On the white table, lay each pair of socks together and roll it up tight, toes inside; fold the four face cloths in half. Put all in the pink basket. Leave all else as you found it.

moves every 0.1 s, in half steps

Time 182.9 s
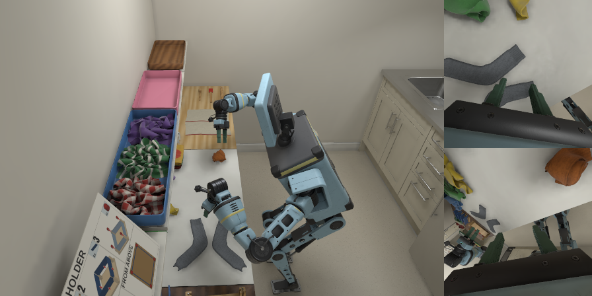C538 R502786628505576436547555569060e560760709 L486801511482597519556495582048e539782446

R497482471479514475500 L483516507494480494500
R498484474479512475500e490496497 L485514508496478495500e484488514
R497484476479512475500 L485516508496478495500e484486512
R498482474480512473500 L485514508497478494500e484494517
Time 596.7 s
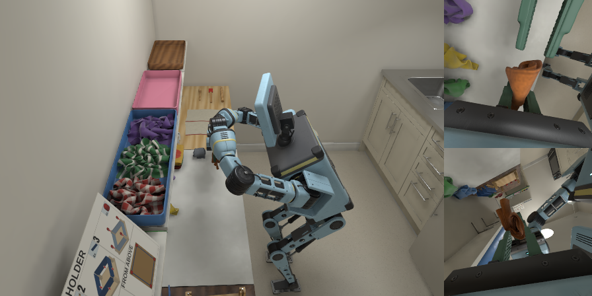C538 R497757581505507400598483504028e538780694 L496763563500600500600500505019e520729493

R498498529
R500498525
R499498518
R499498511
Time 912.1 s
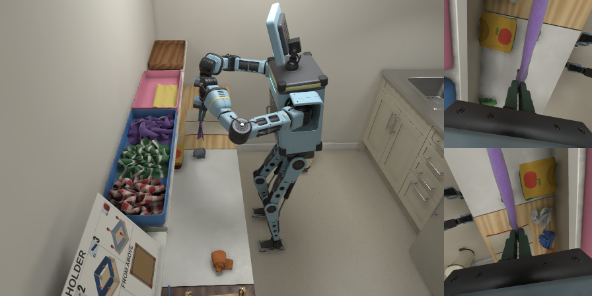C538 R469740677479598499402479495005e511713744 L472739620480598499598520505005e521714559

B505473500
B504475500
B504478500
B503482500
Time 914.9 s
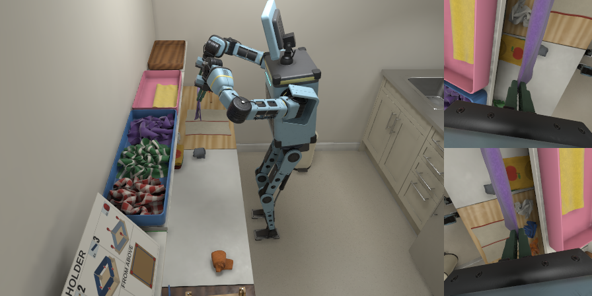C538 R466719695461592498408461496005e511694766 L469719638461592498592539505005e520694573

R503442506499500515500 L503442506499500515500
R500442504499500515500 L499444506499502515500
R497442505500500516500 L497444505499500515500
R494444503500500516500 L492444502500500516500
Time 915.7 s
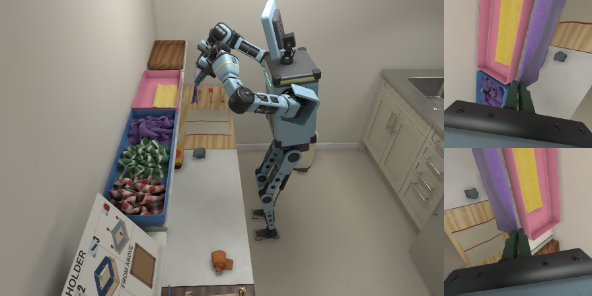C538 R464694696440580497420440496005e514683766 L466694639440580497580560504005e523683575

R482444499499500520500e510474498 L482444499499500520500e510472503
R480444499499500520500 L480444499499500518500
R479448500499500518500 L479446500499500518500
R473458499499500518500 L473458499499500518500
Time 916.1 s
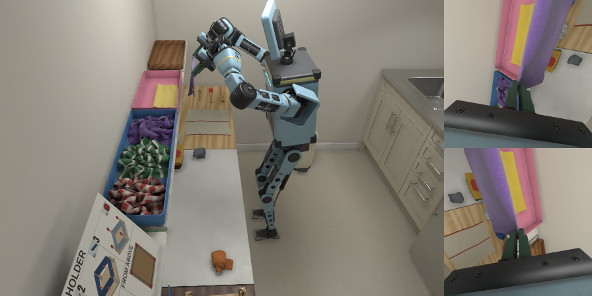C538 R460682696430571496429430497005e516678765 L462682639430571496571570503005e524678576

R467466498500500516500 L466468500500500516500
R458480498500500513500 L458480498500500513500
R451490499501500512500 L452490497500500513500
R445500500499500511500 L445500498499500511500
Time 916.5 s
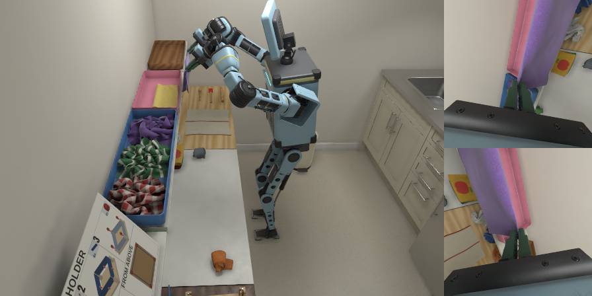C538 R451677696423564496436423497005e515678763 L454677639423564496564577503005e524678578

R444504499499500511500 L442504498499500511500
R442506498499500511500 L444504499501500512500
R443506497501500512500 L445504498501500512500
R445504498501500512500 L445504498500502509500
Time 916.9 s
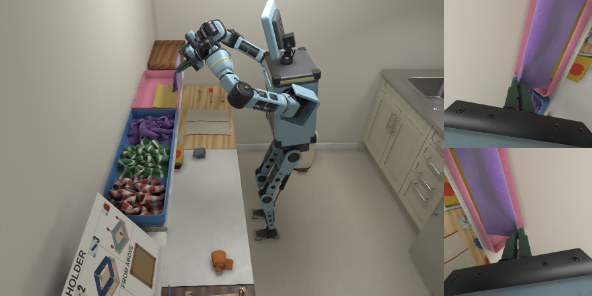C538 R439678695419558496442418497005e513681761 L441678638419558496558582503005e521681581

R445504498499500511500 L446504498500502509500
R455504499498500508500 L457502500500500509500
R470502500 L469502499501500507500
R487500500501500503500 L485500499500500504500
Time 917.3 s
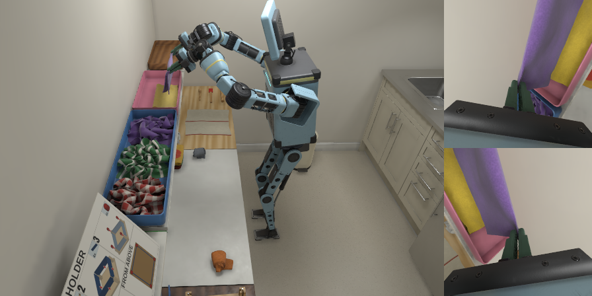C538 R429678695416553496447416497005e511683758 L431678638416553496553585503005e519683584

hold
L502500501
hold
hold
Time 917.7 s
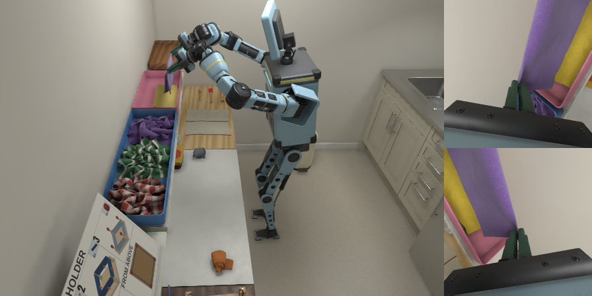C538 R429678694415553496447415497005e511683757 L431678638415553496553585502005e519683584

hold
hold
hold
hold
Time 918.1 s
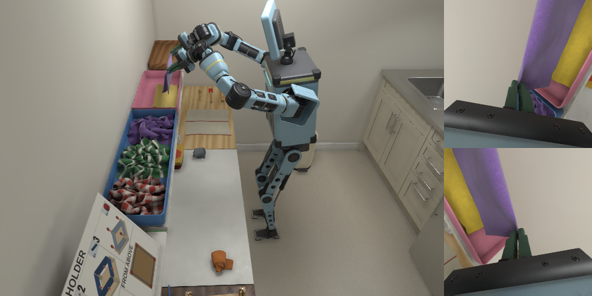C538 R429679694415553496447415497005e511683757 L431678638415553496553585502005e519683584

hold
hold
hold
hold
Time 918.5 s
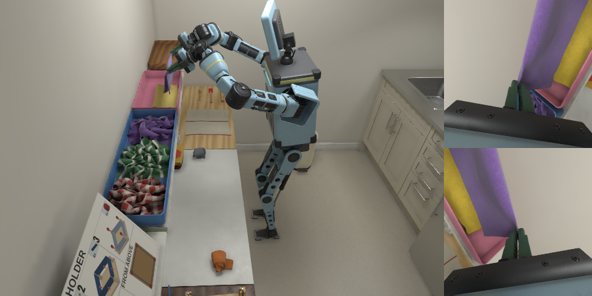C538 R428679694415553496447415497005e511683757 L431678638415553496553585502005e519683584

hold
hold
hold
hold
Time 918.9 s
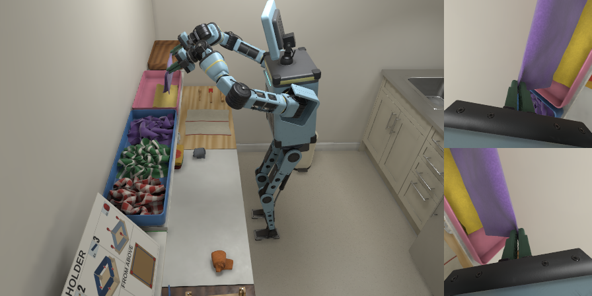C538 R428678694415553496447415497005e511683757 L431678638415553496553585502005e519683584

hold
hold
hold
hold
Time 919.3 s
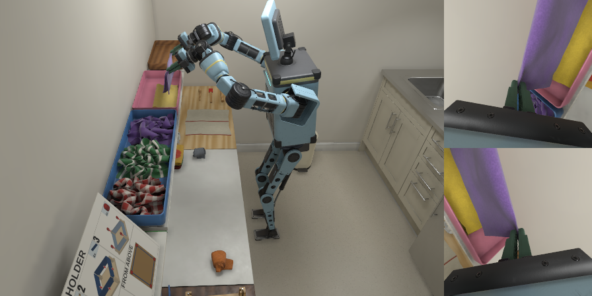C538 R429678694415553496447415497005e511683757 L431678638415553496553585502005e519683584

hold
hold
hold
hold
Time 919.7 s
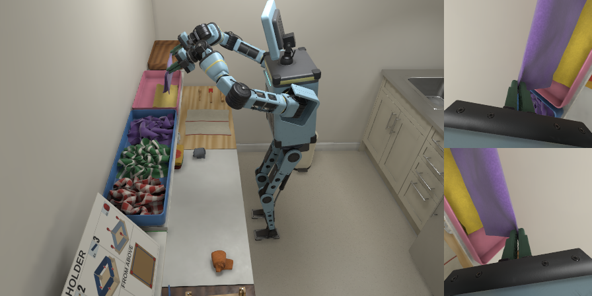C538 R428678694415553496447415497005e511683757 L431678638415553496553585502005e519683584

hold
hold
hold
hold
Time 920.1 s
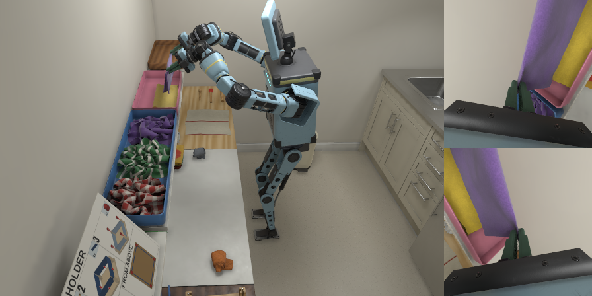C538 R429678694415553496447415497005e511683757 L431678638415553496553585502005e519683584

hold
hold
hold
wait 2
R493502501499500502500 L494502499
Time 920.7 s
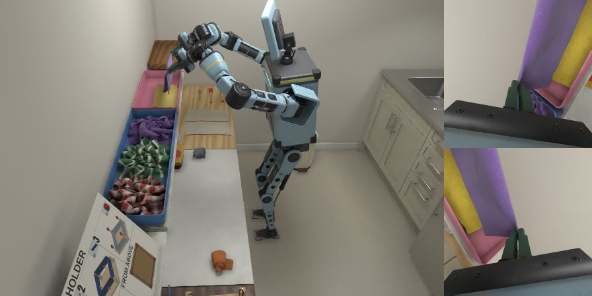C538 R429678694415553496447415497005e511683757 L431678638415553496553585502005e519683584

R487506500 L487506500
R478510499499500502500 L478510499499500502500
R473512499 L473510499501500503500
R471512498500500504500 L471510498501500503500
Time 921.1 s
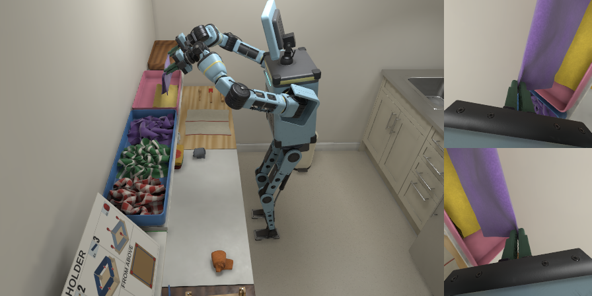C538 R424680694415552496448415498005e510685756 L427680638415552496552585502005e518684585

R471510498 L471510498500500504500
R473512499500500504500 L473512499
R473512499 L473512499501500503500
R470512500 L471510498500500504500
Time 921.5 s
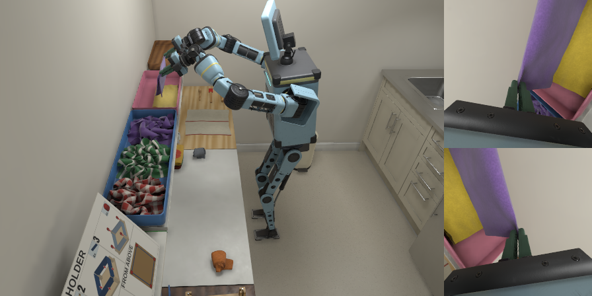C538 R418683694413550495450413498005e509687754 L421683637414550496550586502005e517686588

R470510500501502503500 L471510498
R471512498500502504500 L473512499501500503500
R473512499 L473512499501500503500
R472512501498500504500 L471510498500500504500
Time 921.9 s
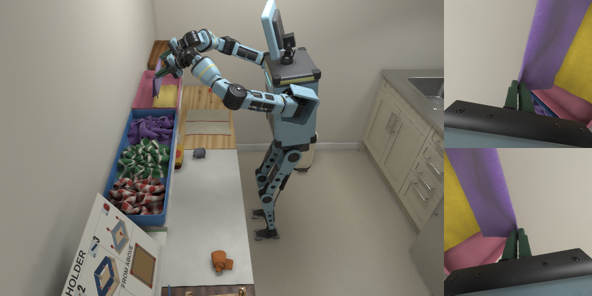C538 R413685694413548496452413498005e507688750 L415685637413549496549587503005e515688591

R473510499 L471510498
R473512499500500504500 L473512499500500504500
R473512499 L473512499
R473514499500500504500 L473514499
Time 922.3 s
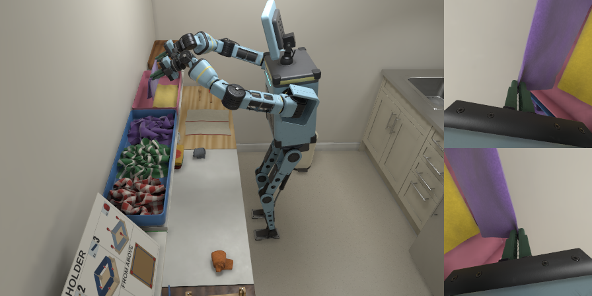C538 R406688694412546496454411498005e506690747 L408688636412546496546589502005e514690594

R474514497 L475514500500500504500
R475518500500500504500 L478516499
R478518499500500504500 L478518499500500504500
R479520498500500504500 L478520499500500504500
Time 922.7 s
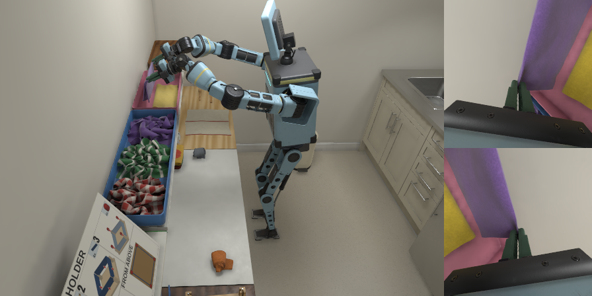C538 R400692693410544496456410498005e505693744 L403691636410544496544590502005e513692597

R478522499500500504500 L478522499500500504500
R479522500500500504500 L479520498500500504500
R479520500500500504500 L480520499500500504500
R482522499500500504500 L484520500500500504500
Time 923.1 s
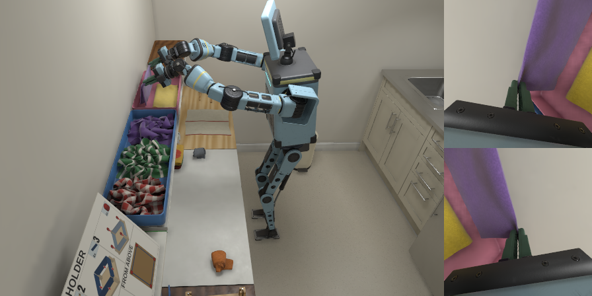C538 R396696693409541495459409499005e505696741 L398696636409542496542591502005e512695600

R488520501500500504500 L488520501500500504500
R493512501 L493512501
hold
hold
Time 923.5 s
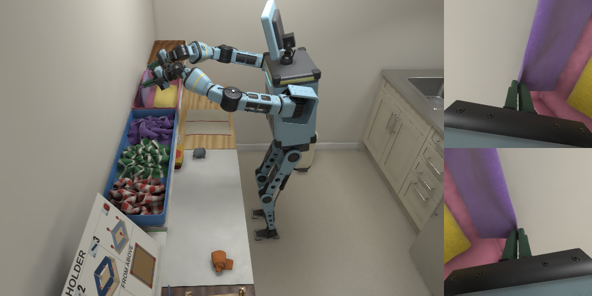C538 R394699693408539495461408499005e504698741 L397699636408540496540592502005e512697601

hold
hold
hold
hold
